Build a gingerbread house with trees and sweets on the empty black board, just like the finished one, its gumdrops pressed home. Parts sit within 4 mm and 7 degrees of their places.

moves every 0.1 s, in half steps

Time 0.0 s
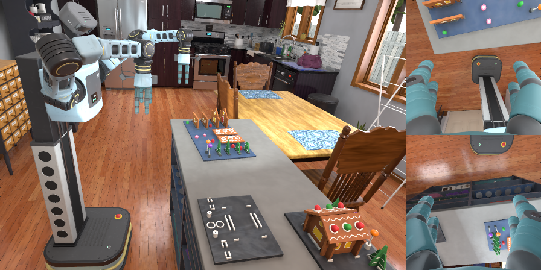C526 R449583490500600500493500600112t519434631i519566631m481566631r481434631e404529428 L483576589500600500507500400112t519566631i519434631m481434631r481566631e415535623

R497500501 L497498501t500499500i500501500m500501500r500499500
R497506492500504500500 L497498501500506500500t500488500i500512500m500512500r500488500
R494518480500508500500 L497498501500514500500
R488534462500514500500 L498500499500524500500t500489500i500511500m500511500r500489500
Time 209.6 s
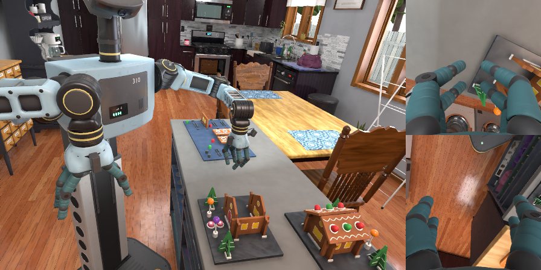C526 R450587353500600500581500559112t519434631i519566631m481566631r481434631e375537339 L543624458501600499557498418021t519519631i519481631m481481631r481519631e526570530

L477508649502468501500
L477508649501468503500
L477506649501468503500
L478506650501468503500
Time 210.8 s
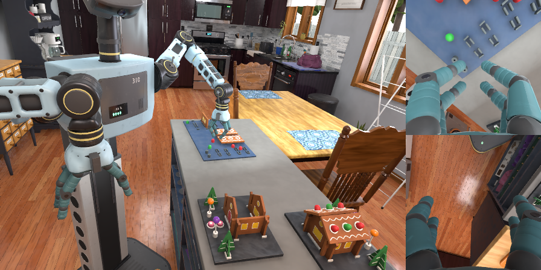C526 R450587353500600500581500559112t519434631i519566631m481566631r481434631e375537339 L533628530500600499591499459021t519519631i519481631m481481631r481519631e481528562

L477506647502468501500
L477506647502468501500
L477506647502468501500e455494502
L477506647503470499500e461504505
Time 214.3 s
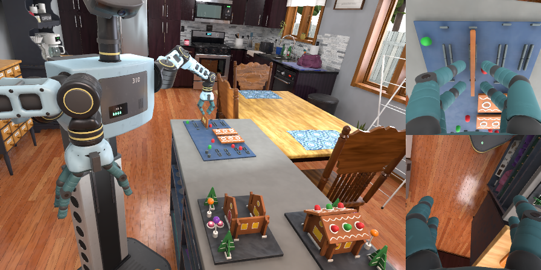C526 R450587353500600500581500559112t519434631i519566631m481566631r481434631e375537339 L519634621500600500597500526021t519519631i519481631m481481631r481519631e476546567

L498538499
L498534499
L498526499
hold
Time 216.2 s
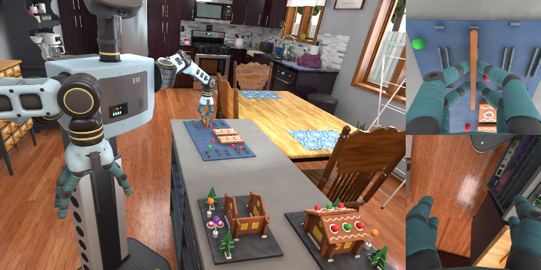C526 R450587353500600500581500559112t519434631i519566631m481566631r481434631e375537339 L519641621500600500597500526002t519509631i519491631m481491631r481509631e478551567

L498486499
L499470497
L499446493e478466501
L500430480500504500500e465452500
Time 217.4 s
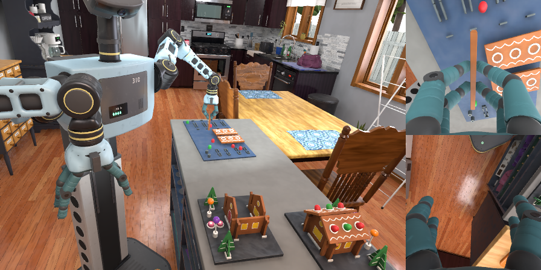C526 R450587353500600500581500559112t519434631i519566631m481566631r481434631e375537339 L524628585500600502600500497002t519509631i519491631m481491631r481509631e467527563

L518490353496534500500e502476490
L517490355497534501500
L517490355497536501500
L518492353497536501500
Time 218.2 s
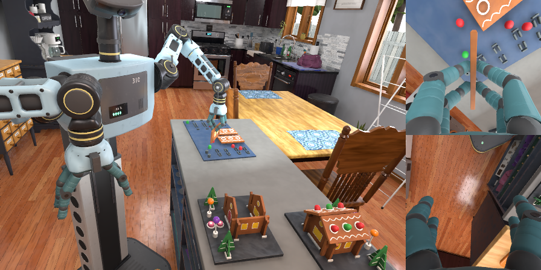C526 R450587353500600500581500559112t519434631i519566631m481566631r481434631e375537339 L531625538500600502591501459002t519509631i519491631m481491631r481509631e475523561

L517490355497534501500
L517490357498534499500
L517492357498534499500
L518492357498534499500
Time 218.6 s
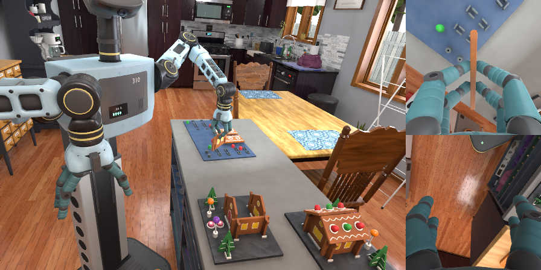C526 R450587353500600500581500559112t519434631i519566631m481566631r481434631e375537339 L534623514499600502582501442002t519509631i519491631m481491631r481509631e488530561

L518490357498534499500
L518490357498534499500
L517490357498534499500i500523488
L517490357498534499500
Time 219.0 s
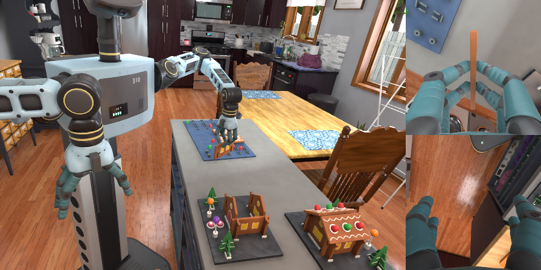C526 R450587353500600500581500559112t519434631i519566631m481566631r481434631e375537339 L538622491499600502569502427002t519509631i519491631m481491631r481509631e505547556

L517490357498534499500
L517490355498534499500e589614395
L517490357498534499500e579600379
L515488354498534499500e570580369
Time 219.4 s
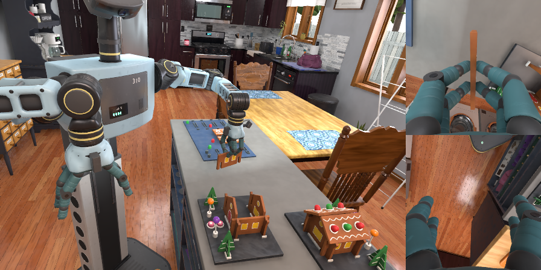C526 R450587353500600500581500559112t519434631i519566631m481566631r481434631e375537339 L541621467499600501554501416002t519509631i519491631m481491631r481509631e520567540

L515490356498534499500m500522487
L515490356498534499500
L516490359499534497500
L517490361499534497500
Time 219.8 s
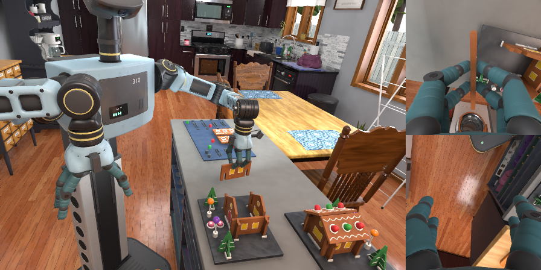C526 R450587353500600500581500559112t519434631i519566631m481566631r481434631e375537339 L544619443499600501536501407002t519509631i519491631m481491630r481509631e529576517

L514492377499530497500
L512492396499526497500
L509494425496518498500
L507496449496514498500
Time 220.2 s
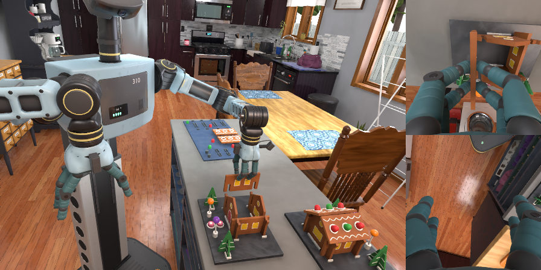C526 R450587353500600500581500559112t519434631i519566631m481566631r481434631e375537339 L546618425499600502522502402002t519509631i519491631m481491630r481509631e532576498

L503498473
hold
hold
hold
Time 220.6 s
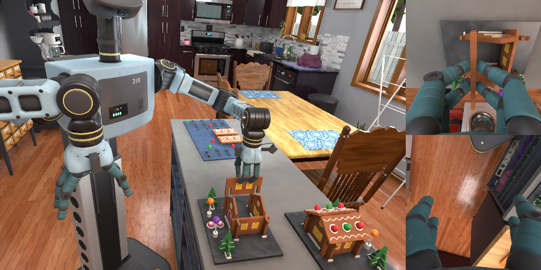C526 R450587353500600500581500559112t519434631i519566631m481566631r481434631e375537339 L547618421500600500518501402002t519509631i519491631m481491630r481509631e532576495

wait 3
L500500504
hold
L500500504
hold
hold
L498500504
L496502505503500499500
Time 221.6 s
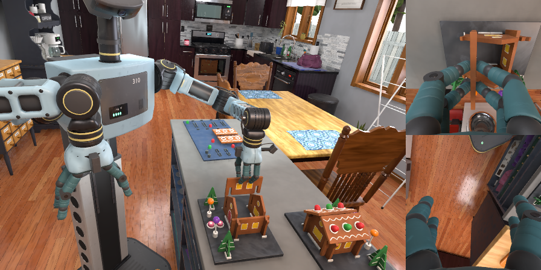C526 R450587353500600500581500559112t519434631i519566631m481566631r481434631e375537339 L547618421500600500518500402002t519509631i519491631m481491630r481509631e532576495

L495506507
L496510505
L498512506
L498514504
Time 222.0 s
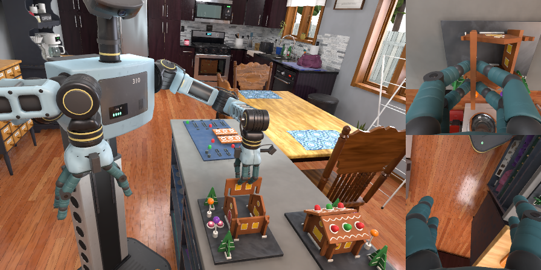C526 R450587353500600500581500559112t519434631i519566631m481566631r481434631e375537339 L546620422500600502518502402002t519509631i519491631m481491630r481509631e532576495

L498514504
L499514502
L499514502
L499514502
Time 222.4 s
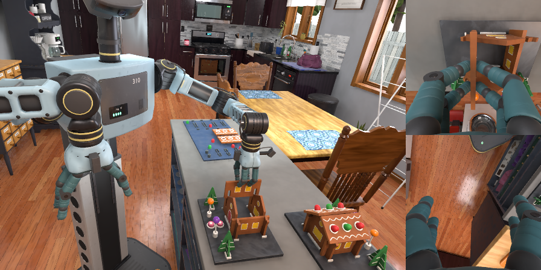C526 R450587353500600500581500559112t519434631i519566631m481566631r481434631e375537339 L546622422500600502518502402002t519509631i519491631m481491630r481509631e531577495

L498514504
L498512504
L498512504
L499512502
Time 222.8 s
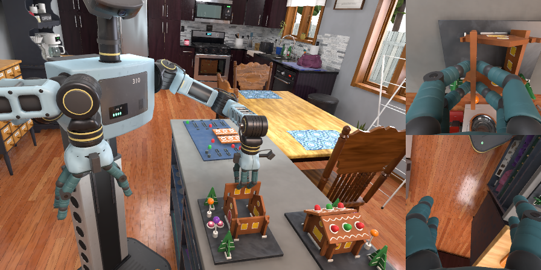C526 R450587353500600500581500559112t519434631i519566631m481566631r481434631e375537339 L546625422500600502518502402002t519509631i519491631m481491630r481509631e531578496

L499514502
L498512504
L498512504
L498510504
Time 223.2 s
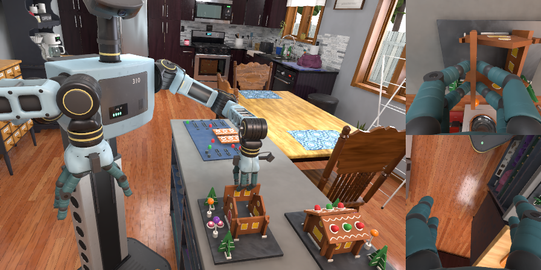C526 R450587353500600500581500559112t519434631i519566631m481566631r481434631e375537339 L546627422500600502518502402002t519509631i519491631m481491630r481509631e531579496

L498510504
L499508502
L500508500
L500508500
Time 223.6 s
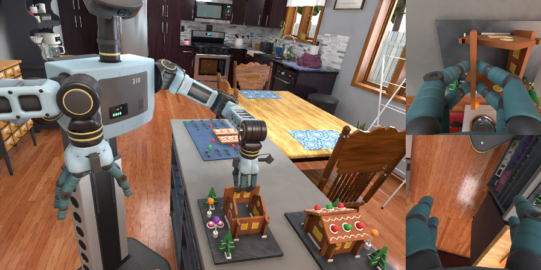C526 R450587353500600500581500559112t519434631i519566631m481566631r481434631e375537339 L546629422500600502518502402002t519509631i519491631m481491630r481509631e531579496

L500508500
L499508502
L499510502t500486494i500522489
L498514504
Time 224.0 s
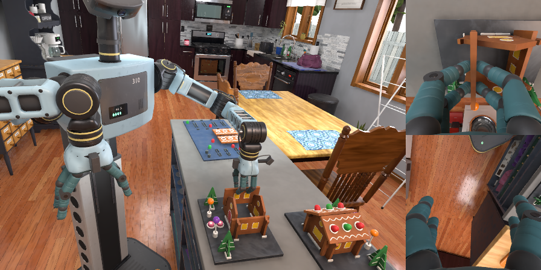C526 R450587353500600500581500559112t519434631i519566631m481566631r481434631e375537339 L547629422500600501518501402002t519509631i519491631m481491630r481509631e530580496

L499500502
hold
hold
hold
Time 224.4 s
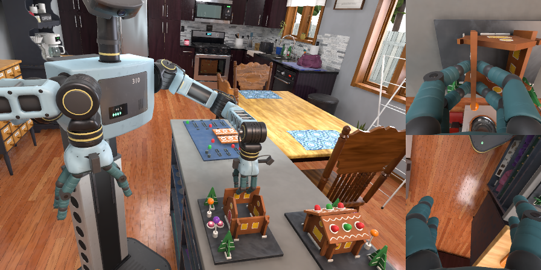C526 R450587353500600500581500559112t519434631i519566631m481566631r481434631e375537339 L547629422500600502518502402002t519509631i519491631m481491630r481509631e530580496

L498500504
hold
L498498504
L498492504
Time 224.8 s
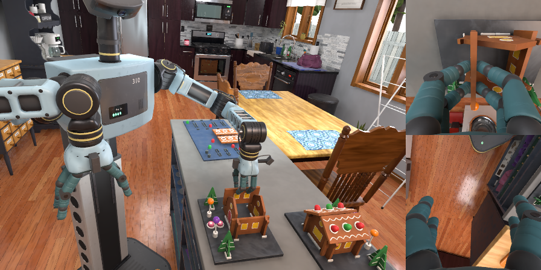C526 R450587353500600500581500559112t519434631i519566631m481566631r481434631e375537339 L547629422500600502518502402002t519509631i519491631m481491630r481509631e530580496

L498486504
L498486504
L499490502
hold
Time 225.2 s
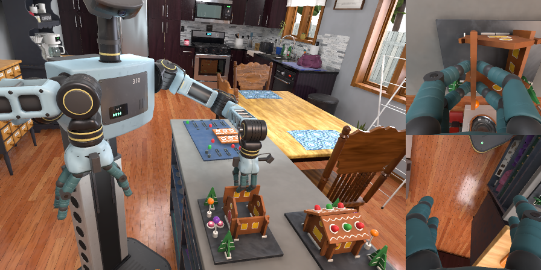C526 R450587353500600500581500559112t519434631i519566631m481566631r481434631e375537339 L546628422500600502518501402002t519509631i519491631m481491630r481509631e531579496

hold
hold
hold
L498498504498500499500
L497498503
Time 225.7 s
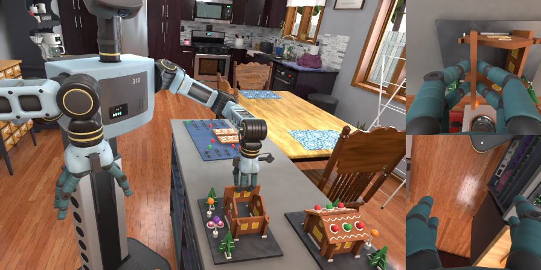C526 R450587353500600500581500559112t519434631i519566631m481566631r481434631e375537339 L547628422500600501518501402002t519509631i519491631m481491630r481509631e531579496

L497498503496500498500
L497500501496500498500
L498502504
L498504504
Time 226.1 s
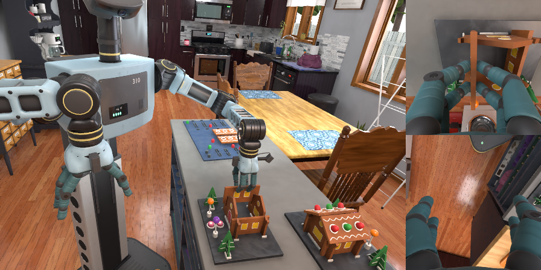C526 R450587353500600500581500559112t519434631i519566631m481566631r481434631e375537339 L546628422501600500518499402002t519509631i519491631m481491630r481509631e531579497

L499506502
L499506502
L498508499
L498508499
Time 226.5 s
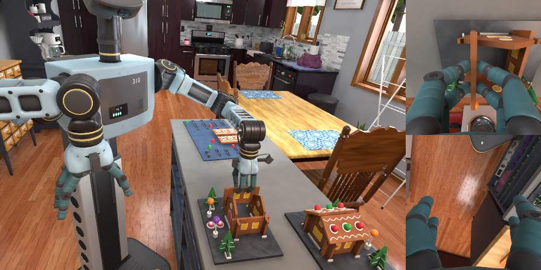C526 R450587353500600500581500559112t519434631i519566631m481566631r481434631e375537339 L546629422501600500518499402002t519509631i519491631m481491630r481509631e530580497

L499510502
L498510504498500499500
L498512504
L498512504
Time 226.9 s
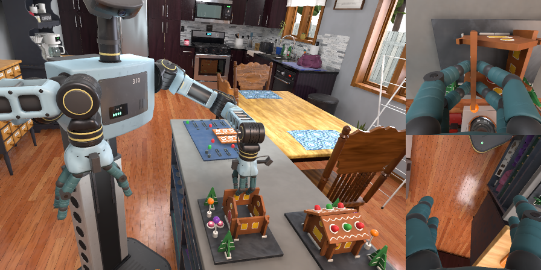C526 R450587353500600500581500559112t519434631i519566631m481566631r481434631e375537339 L546631422501600499518499402002t519509631i519491631m481491630r481509631e530580497

L498512504
L499512502
L499514502
L499514502
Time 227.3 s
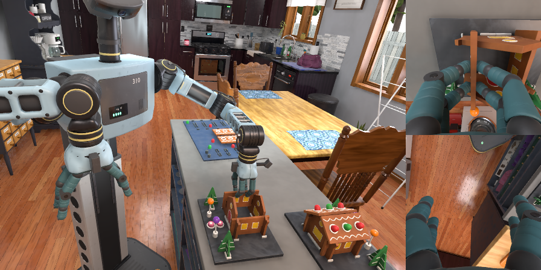C526 R450587353500600500581500559112t519434631i519566631m481566631r481434631e375537339 L546633422501600499518499402002t519509631i519491631m481491630r481509631e530581497

L498514504
L498512504
L498512504
L499514502
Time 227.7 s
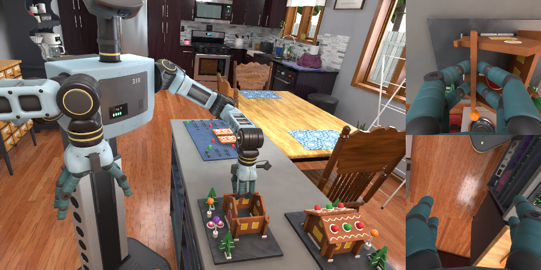C526 R450587353500600500581500559112t519434631i519566631m481566631r481434631e375537339 L546636422501600499518499402002t519509631i519491631m481491630r481509631e529582497

L499514502
L499514502
L498512504
L498512504
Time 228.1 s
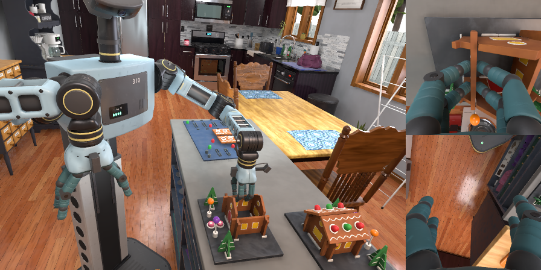C526 R450587353500600500581500559112t519434631i519566631m481566631r481434631e375537339 L546638422501600499518499402002t519509631i519491631m481491630r481509631e529583497

L498512504
L499514502
L499514502
L499512502
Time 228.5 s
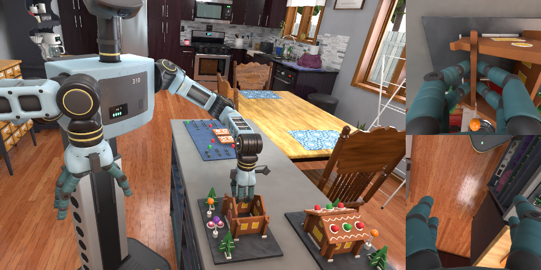C526 R450587353500600500581500559112t519434631i519566631m481566631r481434631e375537339 L546641422501600499518499402002t519509631i519491631m481491630r481509631e529583497

L498508504
hold
L499498502
hold
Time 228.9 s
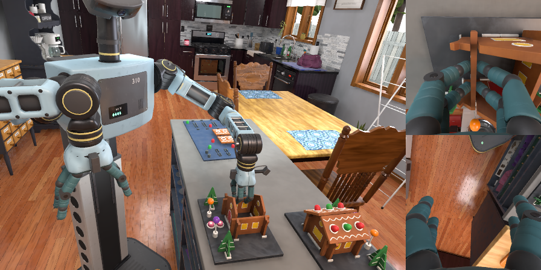C526 R450587353500600500581500559112t519434631i519566631m481566631r481434631e375537339 L546640422501600499518499402002t519509631i519491631m481491630r481509631e529584497

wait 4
Lt500490496i500514494m500514493r500485493
Lt500498499i500503499m500504499r500496499
L498498504t500502500i500499500m500499500r500502500
Lt500504500i500497500m500497500r500504500
Lt500507500i500493500m500494500r500506500
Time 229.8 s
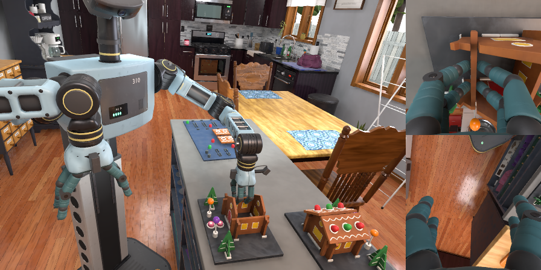C526 R450587353500600500581500559112t519434631i519566631m481566631r481434631e375537339 L546640422501600499518499402007t519512631i519489632m481489631r481512631e529583497

Lt500506500i500493500m500492500r500507500
Lt500504500m500496501r500504500
Lt500501500i500498499m500498500
hold
hold
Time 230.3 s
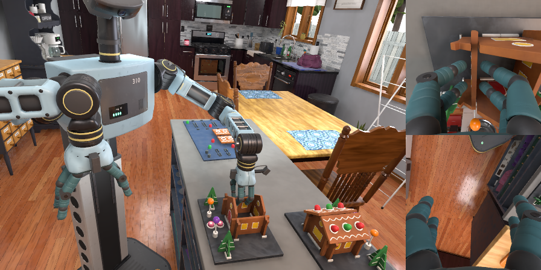C526 R450587353500600500581500559112t519434631i519566631m481566631r481434631e375537339 L546640422501600499518499402019t519517631i519483631m481483631r481517631e529583497

L499478502
L498454504
L497434516500496500500
L494430534499490502500t500506500i500494500m500494500r500506500
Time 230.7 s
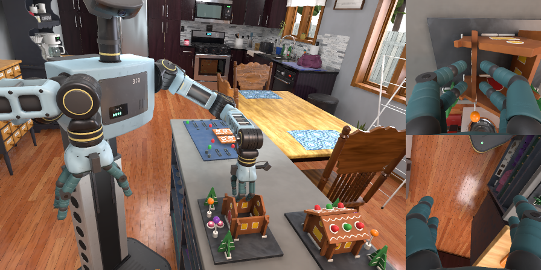C526 R450587353500600500581500559112t519434631i519566631m481566631r481434631e375537339 L546635422502600499519498402018t519517631i519483631m481483631r481517631e530582498

L486452572496480505500
L480480607494468508500
L475504633493462510500
L473514643491460511500
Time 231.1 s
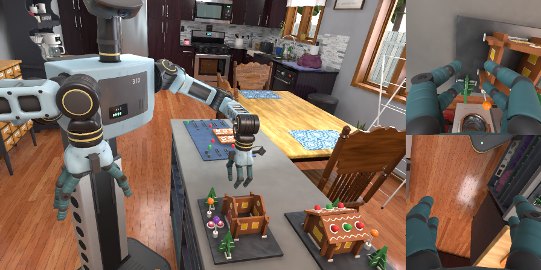C526 R450587353500600500581500559112t519434631i519566631m481566631r481434631e375538339 L544629436499600495533496406030t519523631i519477631m481477631r481523631e529580514

L474516646491458511500
L472516645493458512500
L472518645493458512500
L470518644493458512500
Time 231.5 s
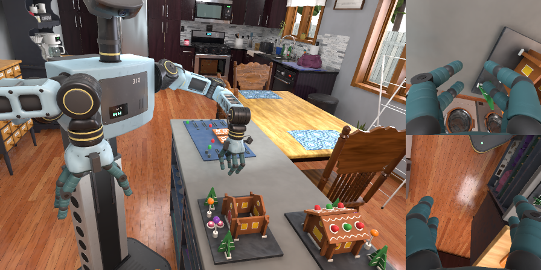C526 R450587353500600500581500559112t519434631i519566631m481566631r481434631e375537339 L539632459495599489554493416030t519523631i519477631m481477631r481523631e520571539

L472516645493458512500
L472516645493458510500
L472516645492458509500
L472516645492458509500
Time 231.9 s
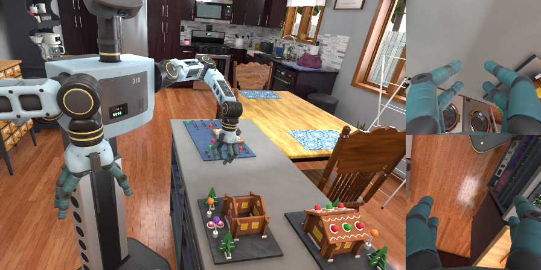C526 R450587353500600500581500559112t519434631i519566631m481566631r481434631e375537339 L535635482493598483573493432030t519523631i519477631m481477631r481523631e507550555

L472514645491458511500
L472514645491458511500e427404516
L474516646492456509500e429428513
L475516644492456509500e433450513
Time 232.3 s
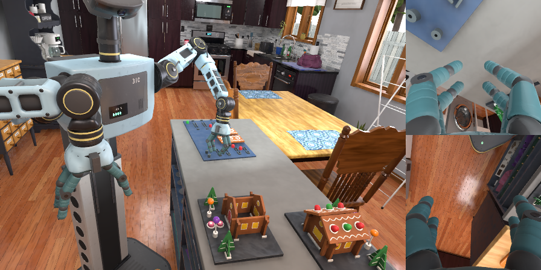C526 R450587353500600500581500559112t519434631i519566631m481566631r481434631e375537339 L530638506492597476587495451030t519523631i519477631m481477631r481523631e495532558

L475516644492458509500e437468514
L474516639493460510500e441484516
L474514624494464508500
L476512605495470507500
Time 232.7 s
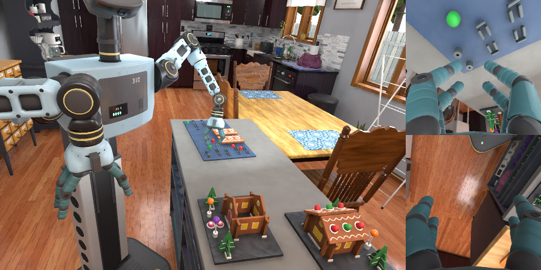C526 R450587353500600500581500559112t519434631i519566631m481566631r481434631e375537339 L526641528493595469596498473030t519523631i519477631m481477631r481523631e485529561

L482508577496478505500
L488506554498484504500
L492504529
L496502514
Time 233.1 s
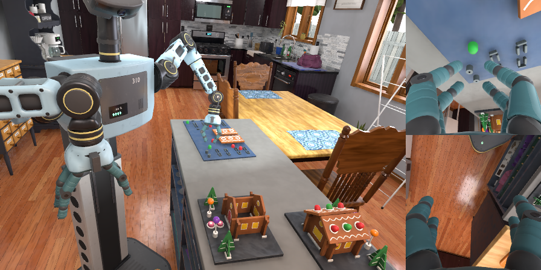C526 R450587353500600500581500559112t519434631i519566631m481566631r481434631e375537339 L524642539495594467599500484030t519523631i519477631m481477631r481523631e481529562

L498500506
L499500502500500500500
hold
hold
hold
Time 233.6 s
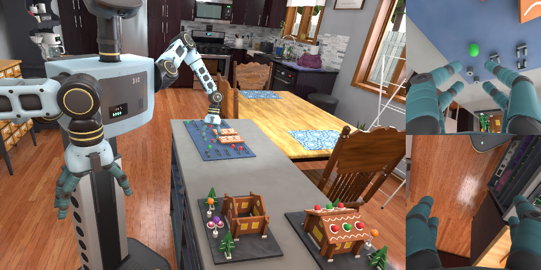C526 R450587353500600500581500559112t519434631i519566631m481566631r481434631e375537339 L524642539495594467599500484030t519523631i519477631m481477631r481523631e481530562

hold
L498498499
hold
L496498498
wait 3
L500514500
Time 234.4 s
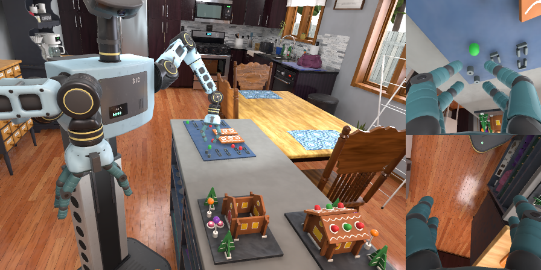C526 R450587353500600500581500559112t519434631i519566631m481566631r481434631e375537339 L524642539495594467599500484030t519523631i519477631m481477631r481523631e481529562

L500526500
L500538500
L500538500
L498534499
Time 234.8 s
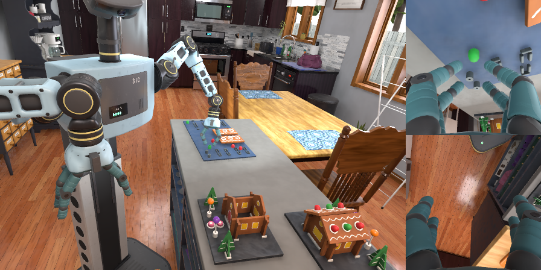C526 R450587353500600500581500559112t519434631i519566631m481566631r481434631e375537339 L524647539494594466599500484030t519523631i519477631m481477631r481523631e484533563

L498526499500500500500
hold
hold
hold
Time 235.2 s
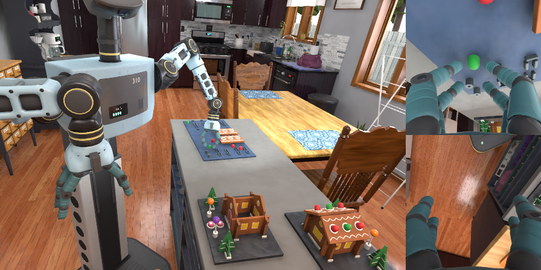C526 R450587353500600500581500559112t519434631i519566631m481566631r481434631e375537339 L524651539494594466599500484030t519523631i519477631m481477631r481523631e486535563

Lt500494500i500504500m500504500r500495500
hold
Lt500494500i500504500m500504500r500495500
Lt500494500i500504500m500504500r500495500
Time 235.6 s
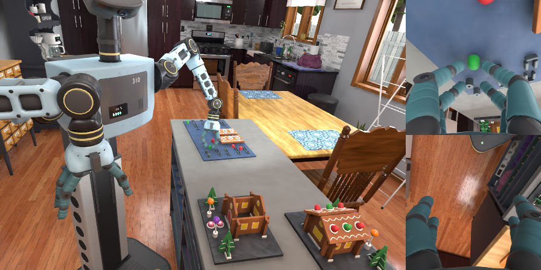C526 R450587353500600500581500559112t519434631i519566631m481566631r481434631e375537339 L524651539494594466599500484020t519517631i519481631m481481631r481518631e486535563

Lt500494500i500504500m500504500r500495500
Lt500494500i500504500m500504500r500495500
Lt500494500i500504500m500504500r500495500
Lt500500499i500499500m500504500r500495500
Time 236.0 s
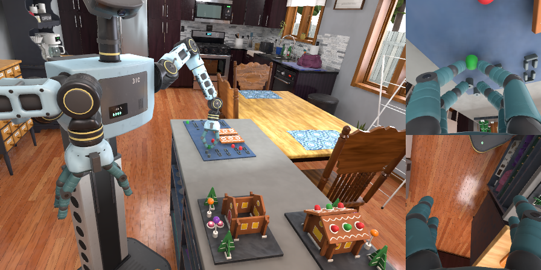C526 R450587353500600500581500559112t519434631i519566631m481566631r481434631e375537339 L524651539494594466599500484013t519512632i519482631m481485631r481512631e486535563

Lm500504500r500495500
Lm500504500r500495500
Lm500504500r500495500
Lm500504500r500495500
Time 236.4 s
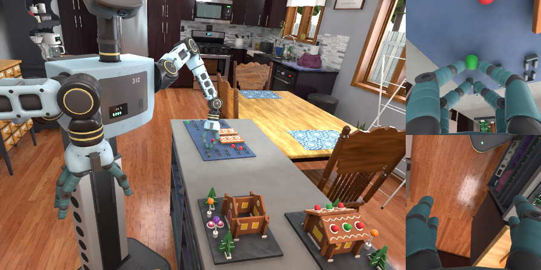C526 R450587353500600500581500559112t519434631i519566631m481566631r481434631e375537339 L524651539494594466599500484016t519513631i519481631m481490631r481507631e486535563

Lt500499500i500503499m500501499r500498499
Lt500495498i500509497m500506497r500493496
Lt500491497i500515495m500512494r500488493
hold
